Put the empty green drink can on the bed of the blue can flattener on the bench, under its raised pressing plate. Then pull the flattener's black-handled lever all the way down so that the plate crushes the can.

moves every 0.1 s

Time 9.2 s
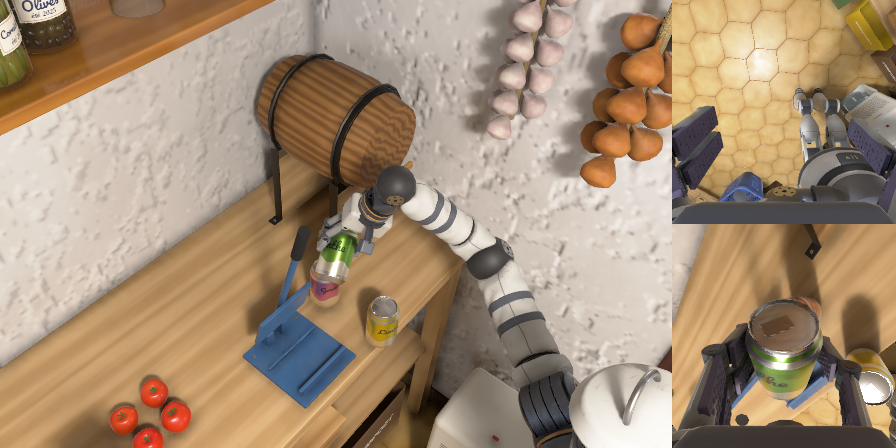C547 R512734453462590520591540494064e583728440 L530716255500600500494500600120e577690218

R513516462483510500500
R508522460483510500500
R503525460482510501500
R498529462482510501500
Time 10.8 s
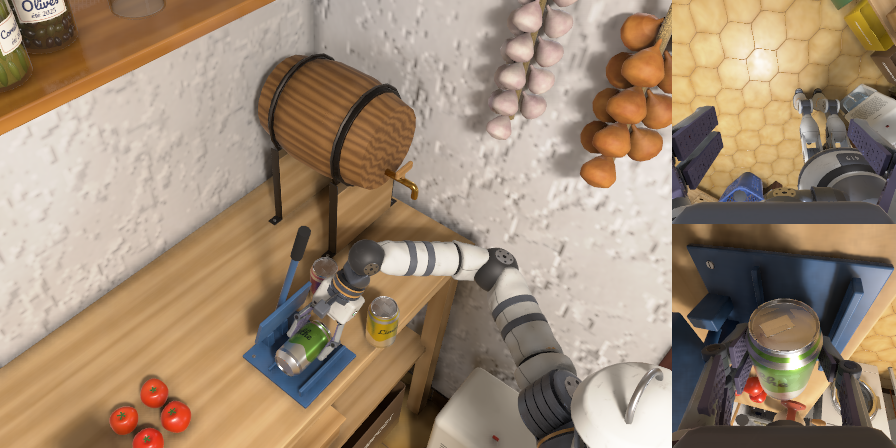C547 R496773424454586478573523436064e588740442 L530716255500600500494500600120e577690218

hold
hold
R500502500
R500505500
R500506500
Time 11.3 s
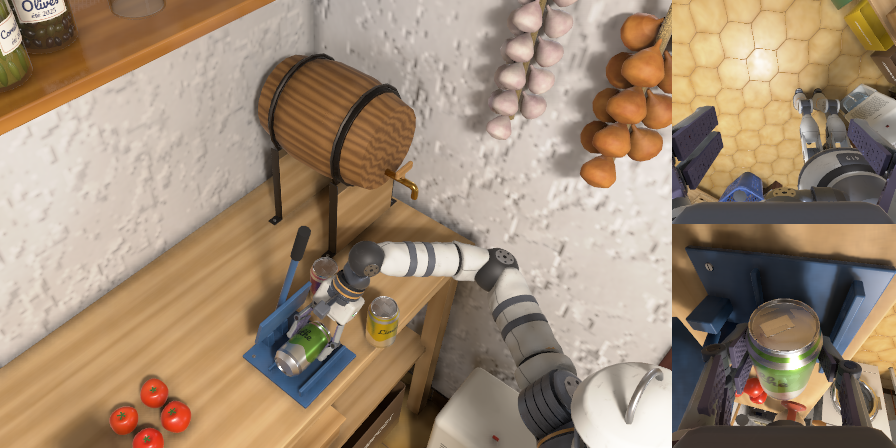C547 R496774424454586478573523435064e588740442 L530716255500600500494500600120e577690218

R500505500
R500505500
R500505500
R500506500
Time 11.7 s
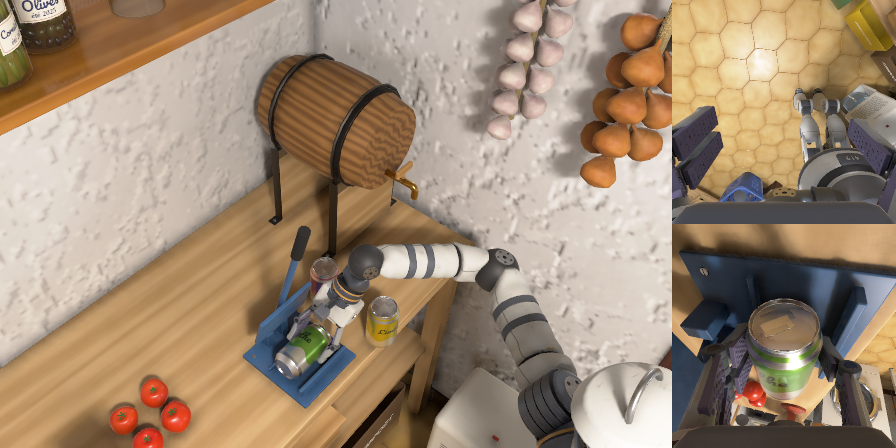C547 R496776424454586478573523435064e589740442 L530716255500600500494500600120e577690218

R500506500
R500505500
R500500500
hold
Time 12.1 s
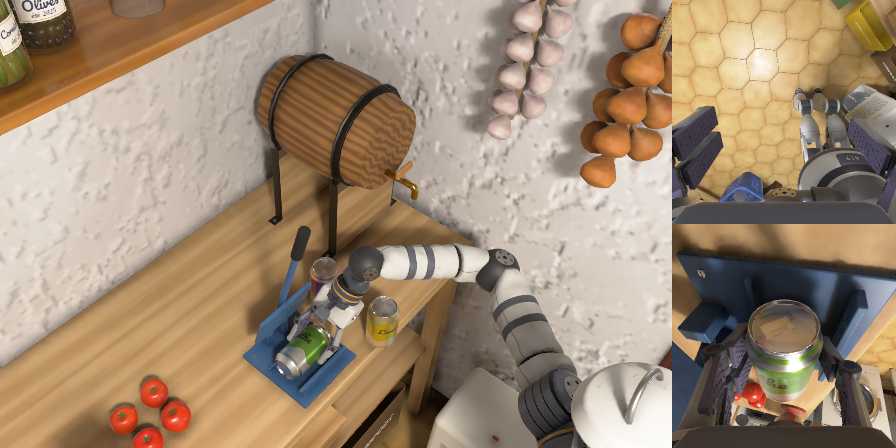C547 R496777424454586478573523435064e589740442 L530716255500600500494500600120e577690218

hold
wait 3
R500500500500500500511
hold
hold
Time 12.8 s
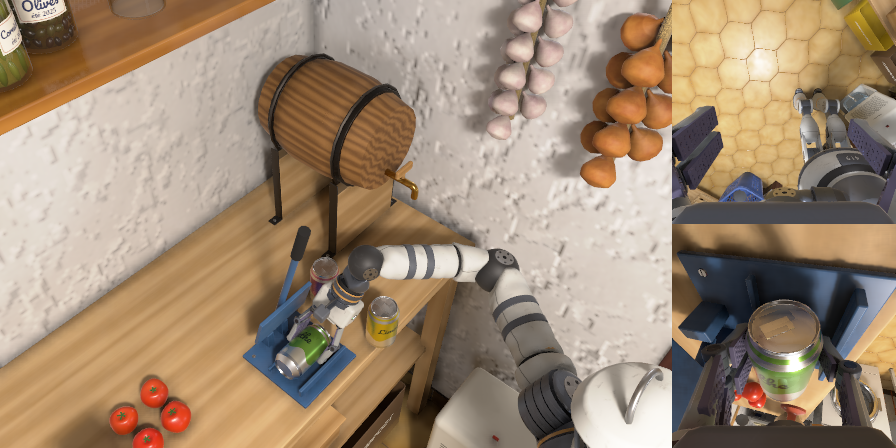C547 R496777424454586478573523435064e589740442 L530716255500600500494500600120e577690218

hold
hold
hold
R502494498
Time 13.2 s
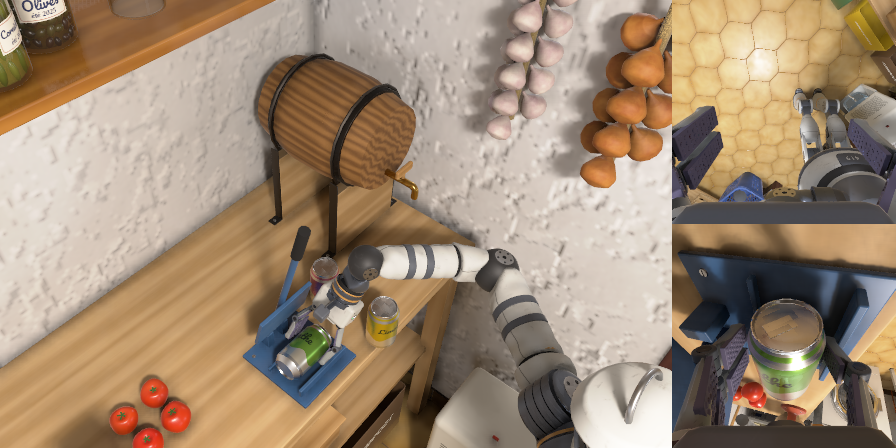C547 R496777424454586478573523435075e589740442 L530716255500600500494500600120e577690218

R503484497
R507475494499499501500
R513468491497499503500
R518468490493498506500
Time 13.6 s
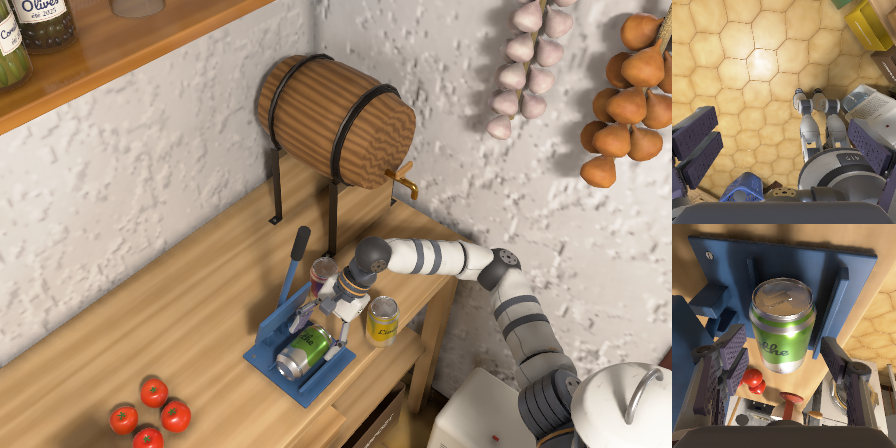C547 R499767421452584476573524436075e591740443 L530716255500600500494500600120e577690218

R521469490490497509500
R518469494488497511500
R512466501486496512500
R505463507485495513500
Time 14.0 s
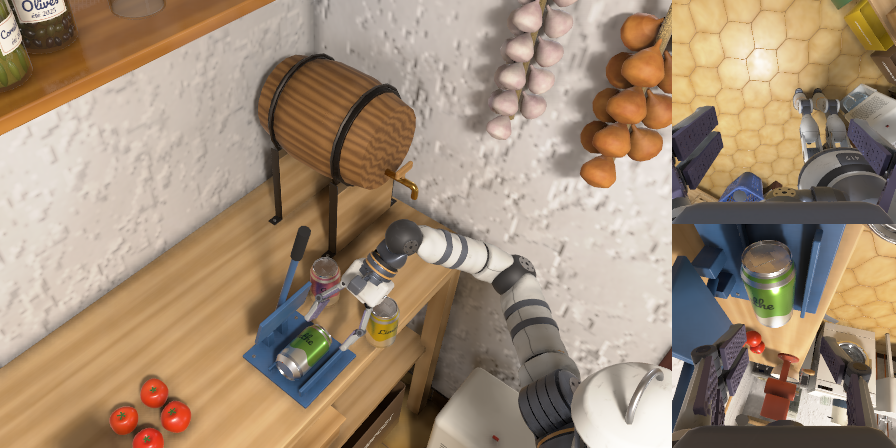C547 R507753419441571461572525435075e599746443 L530716255500600500494500600120e577690218

R499462511486495512500
R496461512486496512500
R496461512486496512500
R496462511486496513500
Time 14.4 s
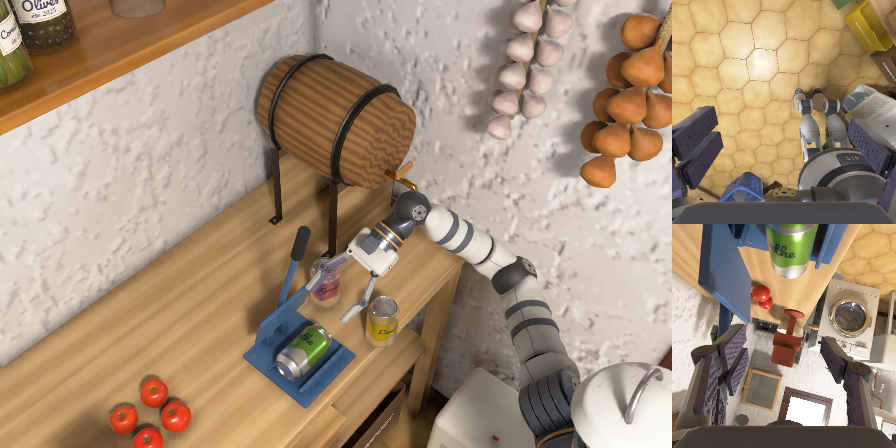C547 R506736424433549445572525435075e599746443 L530716255500600500494500600120e577690218

R495464510487496513500
R493464508487496513500
R492463506486496513500
R490462505485496512500
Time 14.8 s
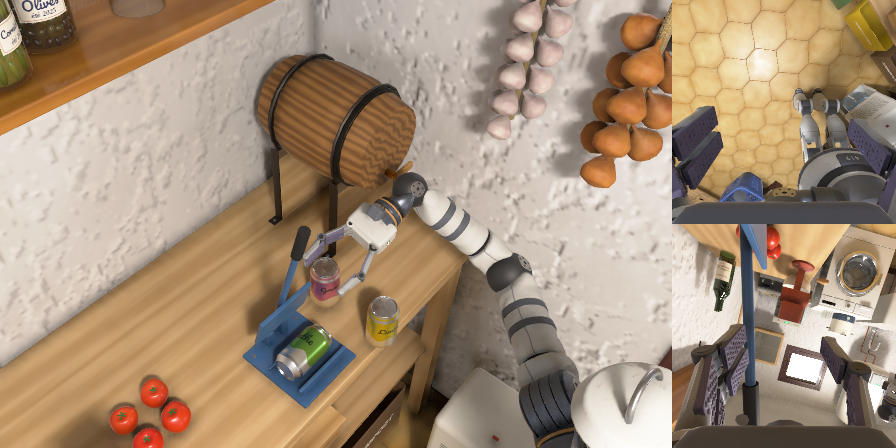C547 R504721427430525433572525435075e596743443 L530716255500600500494500600120e577690218

R487463503486496512500
R486464499487496512500
R486465494487495512500
R486469490488495511500
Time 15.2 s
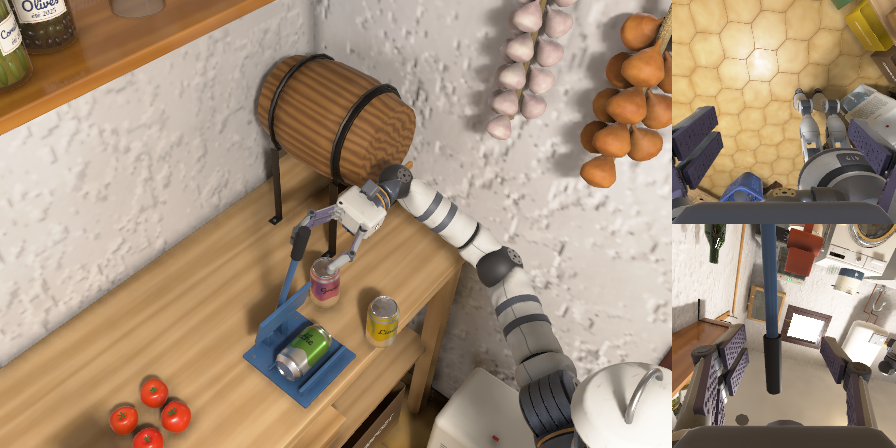C547 R499707427433502426572525436075e589738442 L530716255500600500494500600120e577690218

R485473487489496509500
R485481485492498506500
R486488485495499504500
R491494489
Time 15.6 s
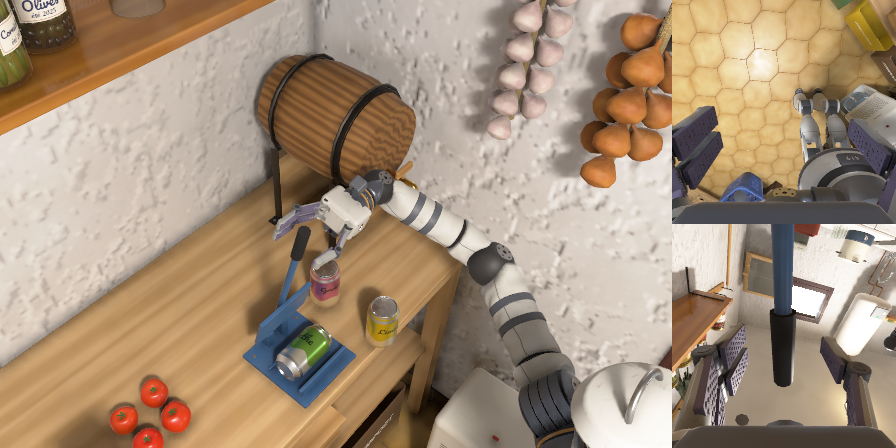C547 R492696420439484423573526437075e584734441 L530716255500600500494500600120e577690218

R496498495
R499500499
hold
hold
R500500500500500500460
R500500500500500500460
R500500500500500500460
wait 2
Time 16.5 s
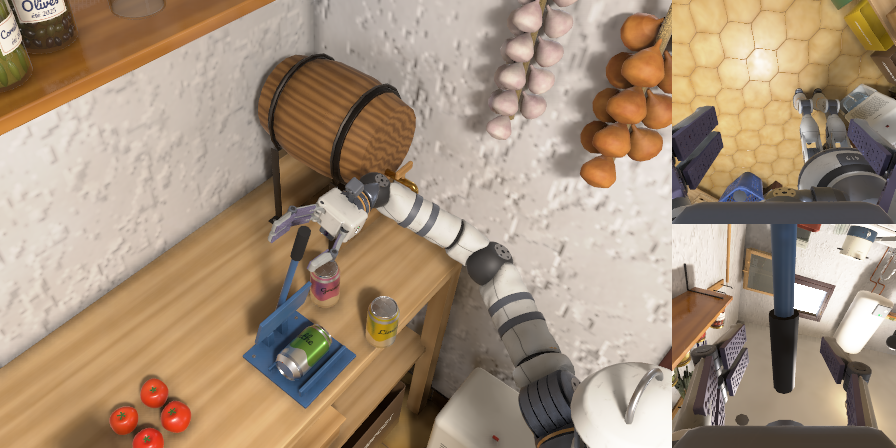C547 R491696419439483423573525436075e584733441 L530716255500600500494500600120e577690218

hold
hold
R500500500500500500460
R500500500500500500470
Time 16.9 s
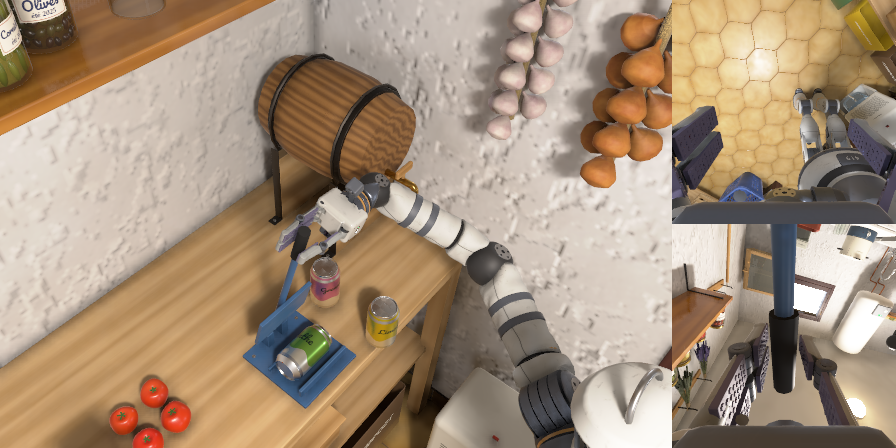C547 R491696419439483423573525436027e584733441 L530716255500600500494500600120e577690218

hold
hold
hold
R503502498501500501494
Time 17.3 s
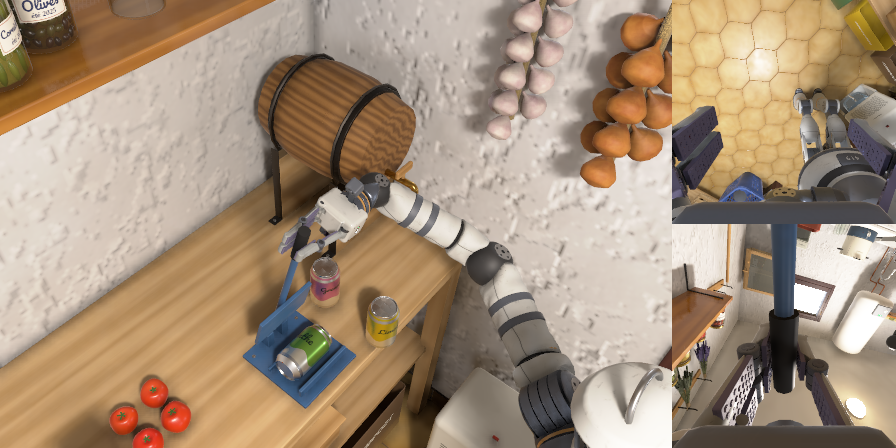C547 R491696419439483423573526436020e584733441 L530716255500600500494500600120e577690218

R509504492503500503500
R518508485505500506500
R526512479508500509500
R531517474510499511500
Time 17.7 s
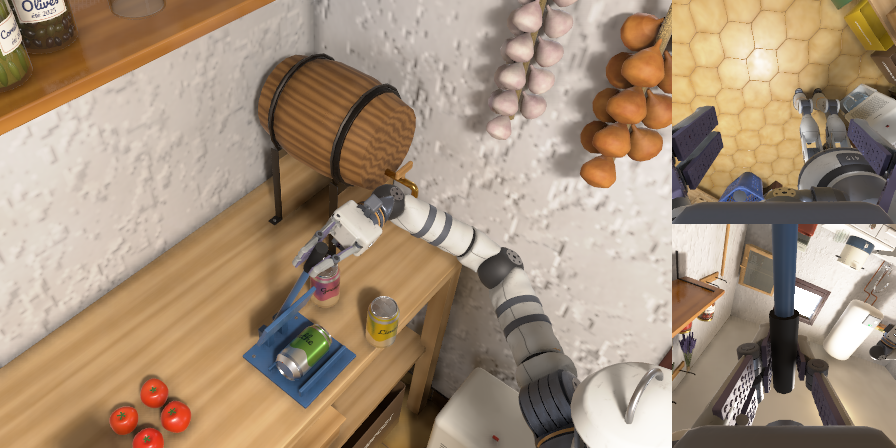C547 R499699412439484423568539438020e591739443 L530716255500600500494500600120e577690218

R536523470511498513500
R537528469512498513500e532524501
R537532470513498514500e534523498
R535535471514498513500e530525495
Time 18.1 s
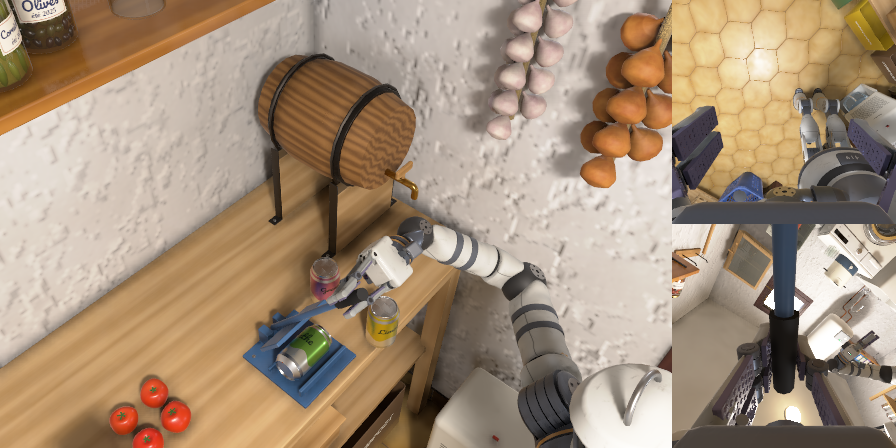C547 R514711399442485420558562446020e605751442 L530716255500600500494500600120e577690218

R533538473513498513500
R531541475513498514500
R529544477514498514500
R526546480514498513500
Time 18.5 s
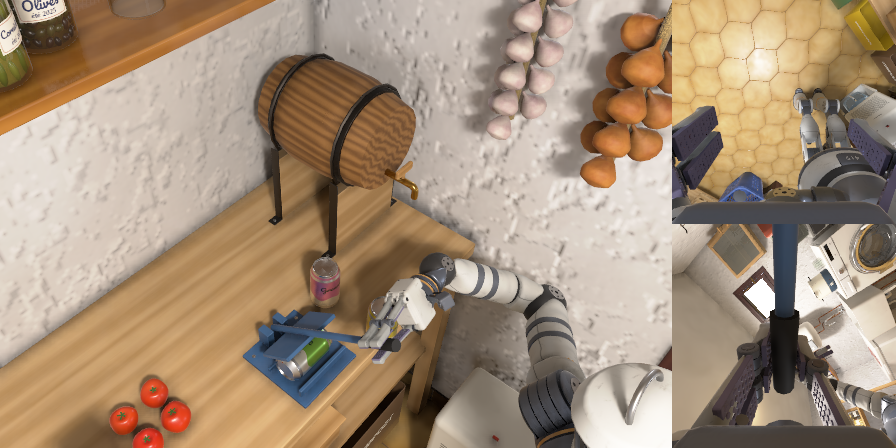C547 R527728388445489418543581460020e618763438 L530716255500600500494500600120e577690218

R524548482514498513500
R521549484513498513500
R518550487513499513500e524517482
R516552489513499513500e524510484
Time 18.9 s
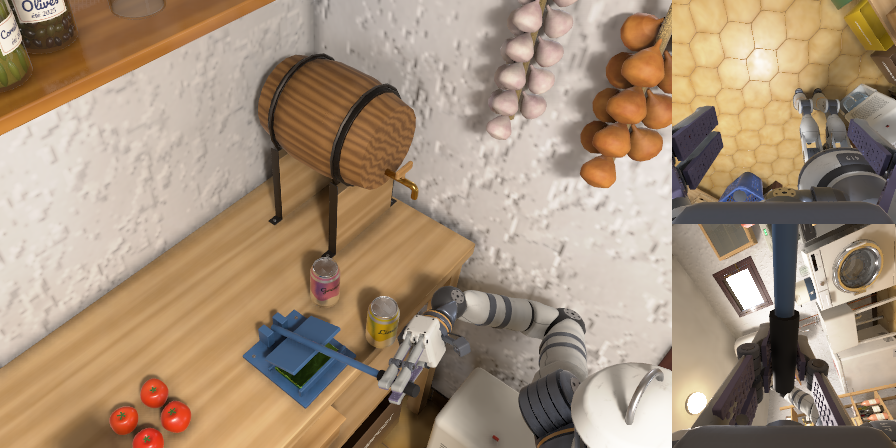C547 R535748380447493416525594476021e628773430 L530716255500600500494500600120e577690218

R512548492512499512500e520502489
R510544495511499510500e516495494
R507538497510499508500e512492498
R505534499509500507500e506490501
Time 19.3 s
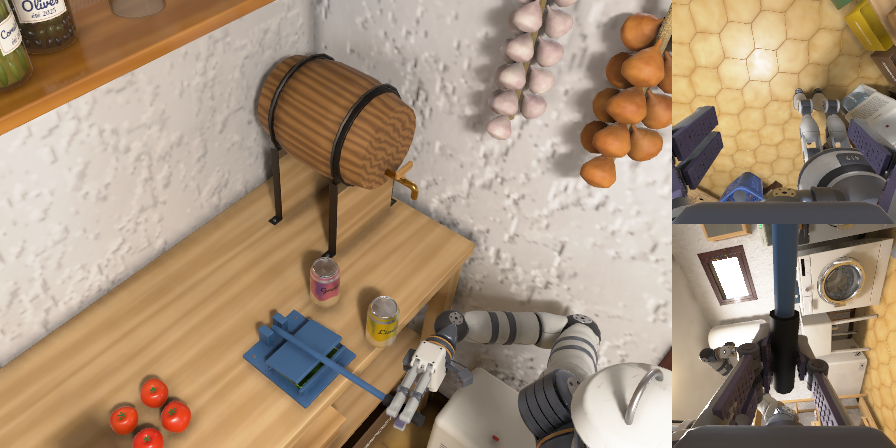C547 R538765377448496415511599489020e635773426 L530716255500600500494500600120e577690218

R504529500507500506500e504491502
R503523501506500505500e502493502
R502518501505500504500e501495502
R501515502504500503500e501496502
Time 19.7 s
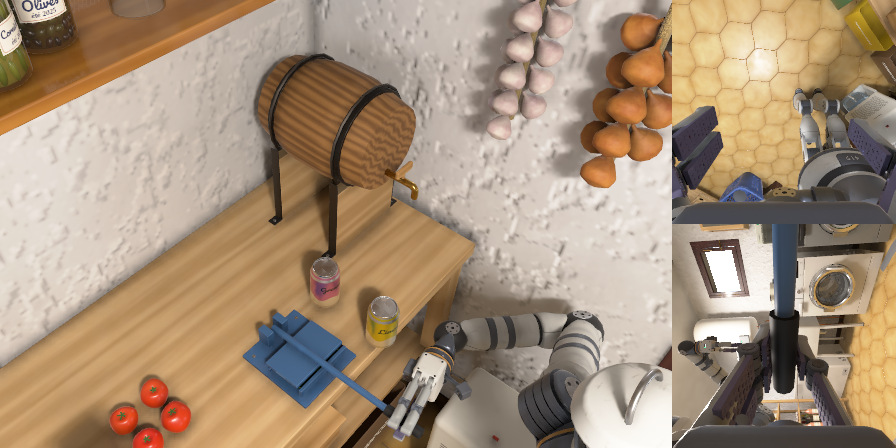C547 R539774377448499415503600496020e636771426 L530716255500600500494500600120e577690218

R501511502503500502500e500496502
R501508502503500502500e499496502
R501508502
R501506503502500501500
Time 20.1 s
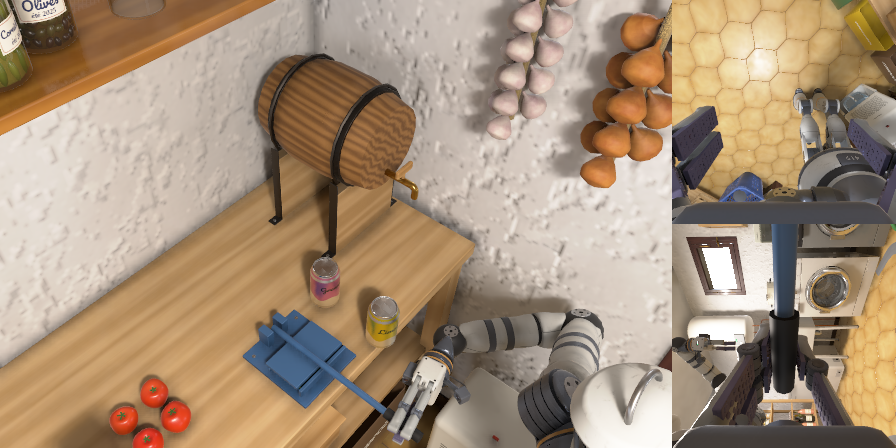C547 R539777377448499415501600499020e636770427 L530716255500600500494500600120e577690218

R501505503502500501500
hold
R501503503
hold
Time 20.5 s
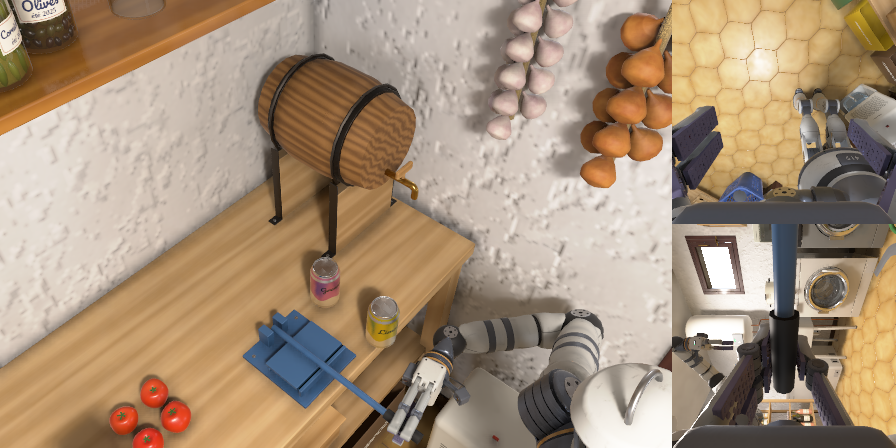C547 R539778377448500414500600500020e636770427 L530716255500600500494500600120e577690218

hold
hold
R500492503499500498500
R500480503496500495500
R498469504493500492500
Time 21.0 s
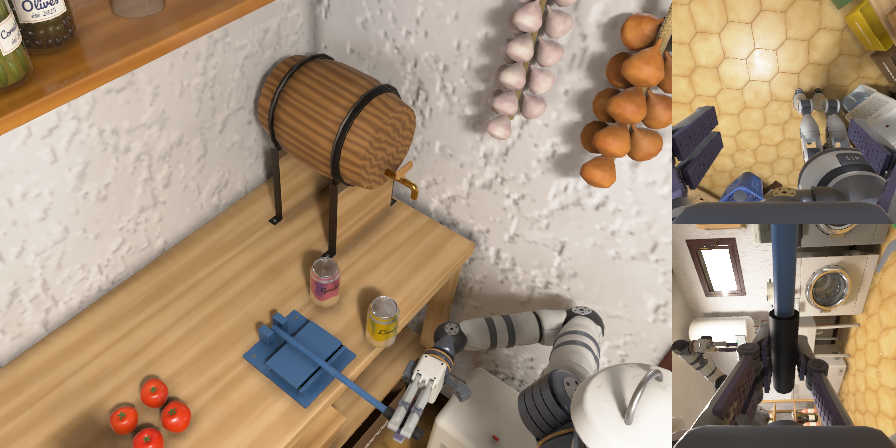C547 R539774377448500414505600497020e636768428 L530716255500600500494500600120e577690218

R497461506491500491500
R494453508489500489500
R491449511488500488500e492485510
R487448513487501487500e488488510
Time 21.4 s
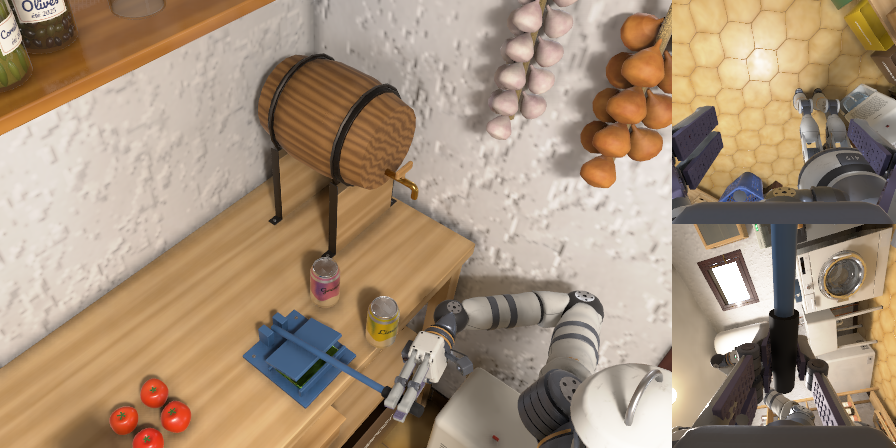C547 R536754379448497415523596483020e634760432 L530716255500600500494500600120e577690218

R485449515487501488500
R482449518487501488500
R479452520487501487500
R477454522487501488500
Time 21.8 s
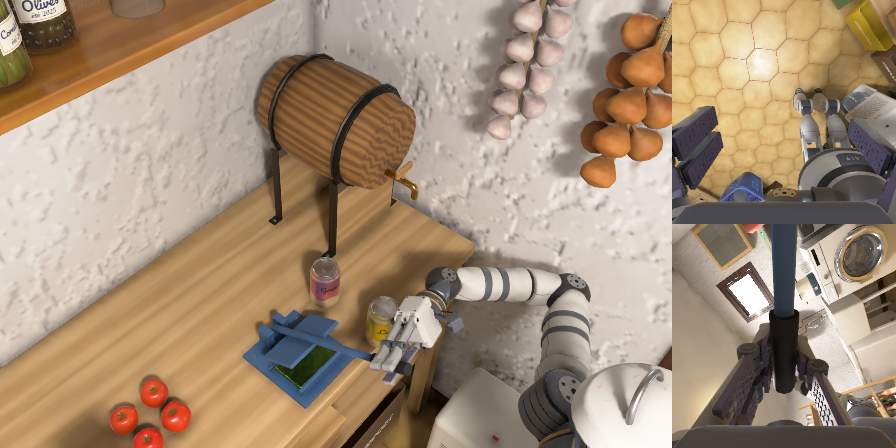C547 R529733386447493416542584466021e625752438 L530716255500600500494500600120e577690218

R475457523487502488500
R472459526487502487500
R470462527487501487500
R468465529487501487500
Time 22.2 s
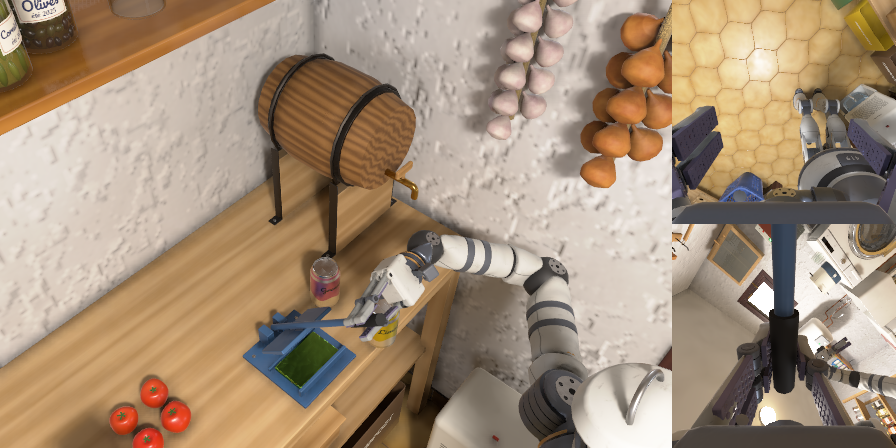C547 R518715396445489417558566452020e613745442 L530716255500600500494500600120e577690218

R466468530487502487500
R465472531487502488500
R467477529488502489500
R470482527490502490500
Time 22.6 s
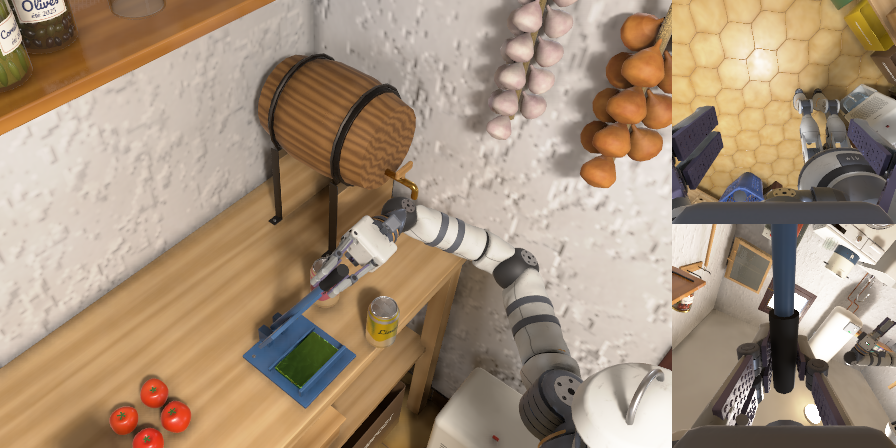C547 R504702408442486420568545443020e597740443 L530716255500600500494500600120e577690218

R473486524491502491500
R478490520493502493500
R482493516494502494500
R487496512495502496500
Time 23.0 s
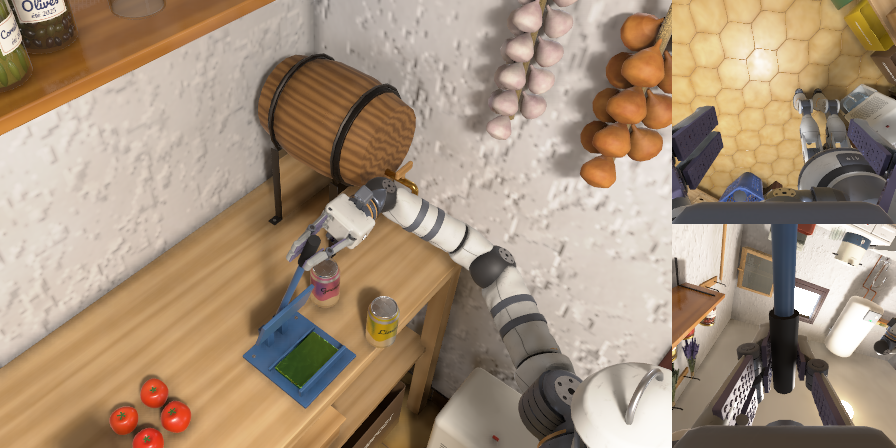C547 R494697416440484422572530438020e585737442 L530716255500600500494500600120e577690218

R492498508497501498500
R495499505498501499500
R497500503
hold
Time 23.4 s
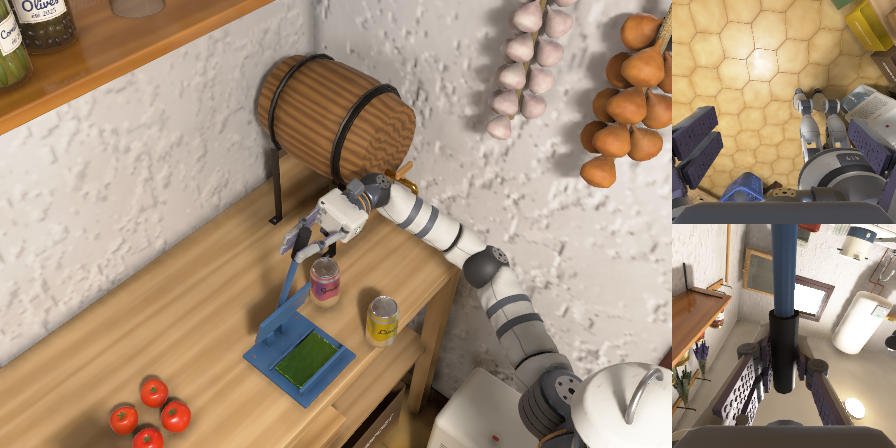C547 R491696419439483423573526437020e583736441 L530716255500600500494500600120e577690218

R500501501500500500500
hold
hold
R500500500
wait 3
R500500500500500500534
hold
hold
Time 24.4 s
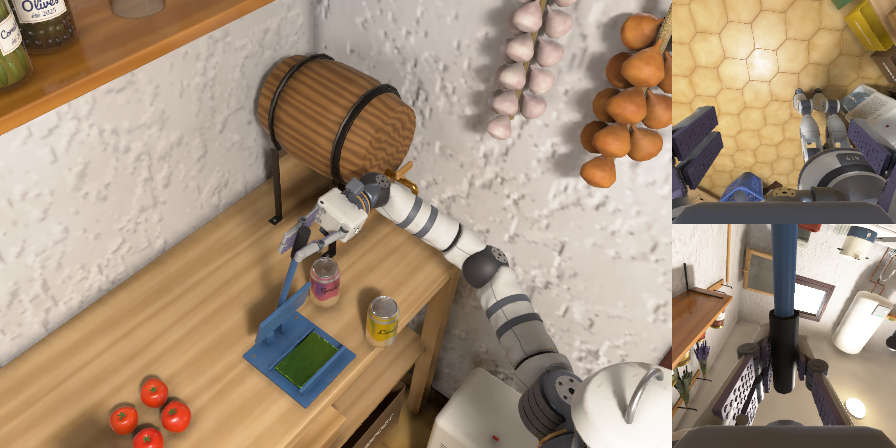C547 R491695419439483423573526436020e582736441 L530716255500600500494500600120e577690218

hold
hold
hold
R501500501
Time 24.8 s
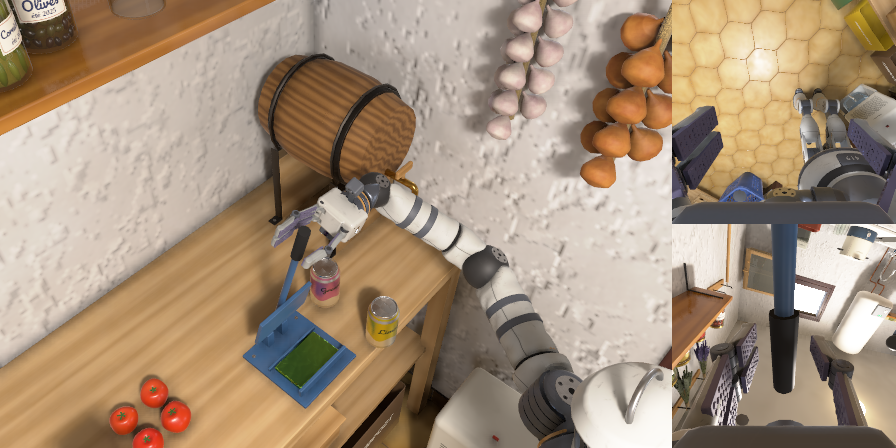C547 R491695419439483423573526436055e582736441 L530716255500600500494500600120e577690218

R506502508
R514505517
R521507524
R526507526
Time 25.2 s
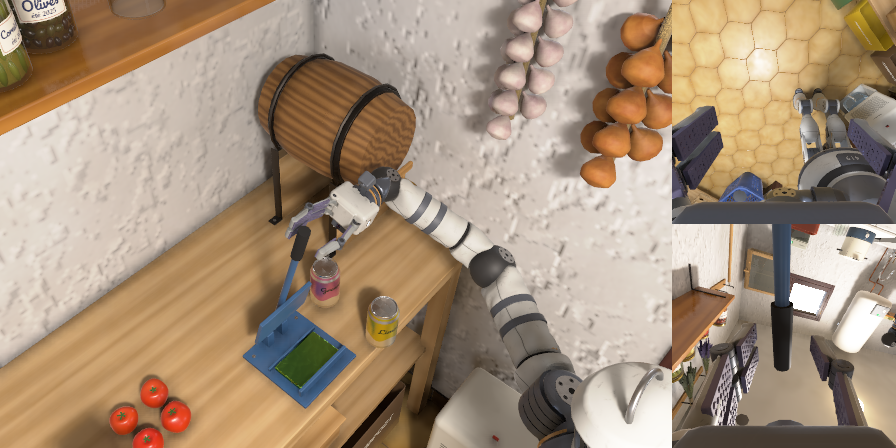C547 R498698427438483423573526436055e586737442 L530716255500600500494500600120e577690218

R531506521
R536506515
R537505506
R534504500
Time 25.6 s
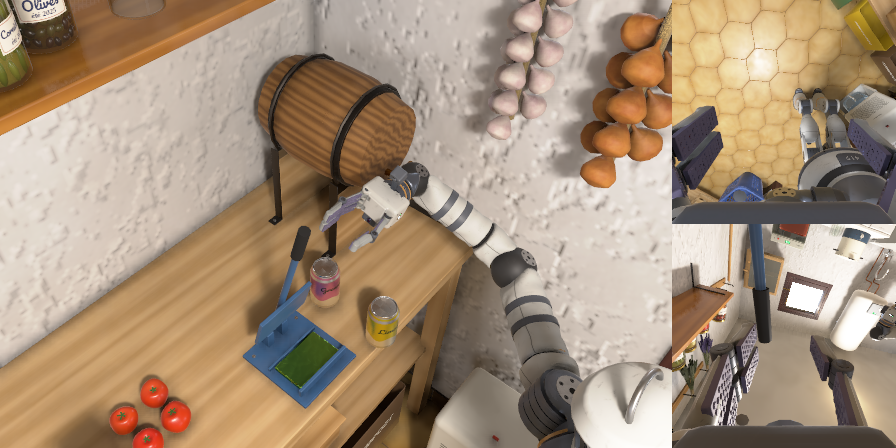C547 R513700432438483423572526436055e598740443 L530716255500600500494500600120e577690218

R522502497
hold
hold
hold
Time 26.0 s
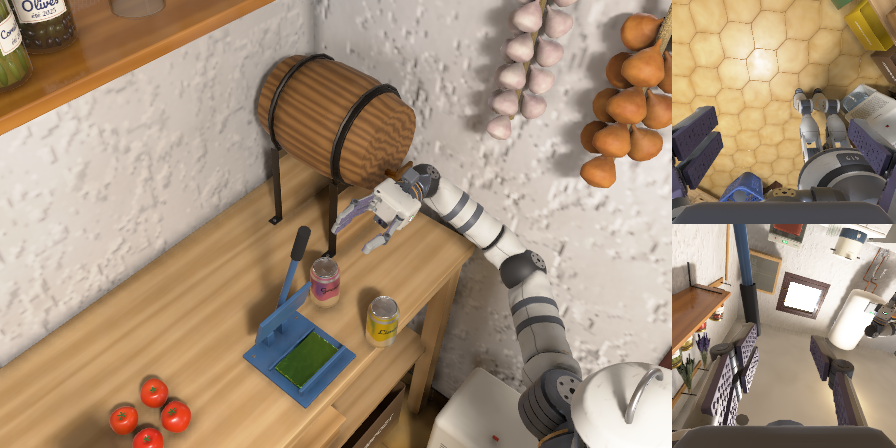C547 R517700431438483423573526436055e603742443 L530716255500600500494500600120e577690218

hold
hold
hold
hold
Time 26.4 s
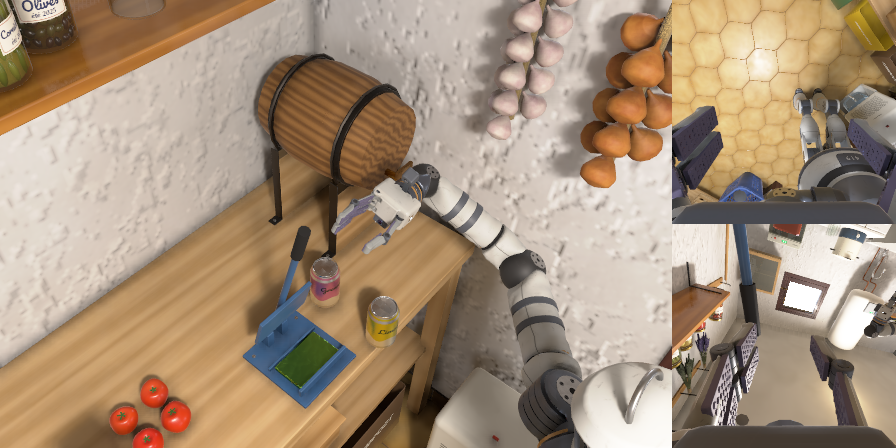C547 R517700431439483423573526436055e603742443 L530716255500600500494500600120e577690218

hold
hold
hold
hold
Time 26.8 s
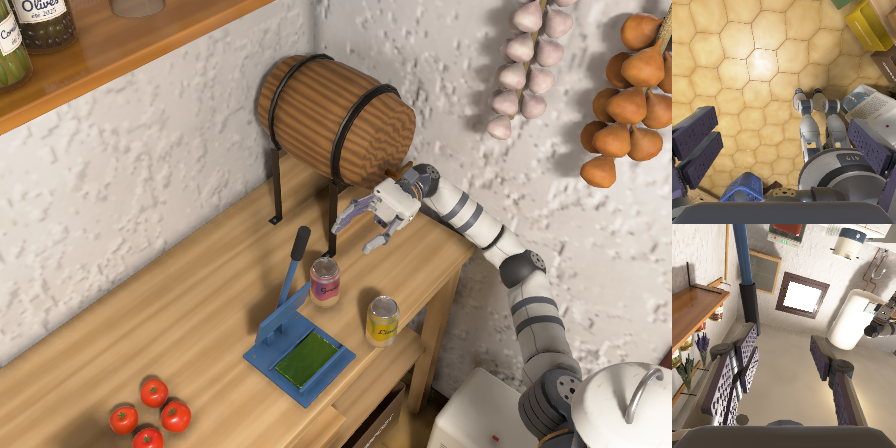C547 R517700431439483423573526436055e603742443 L530716255500600500494500600120e577690218

done
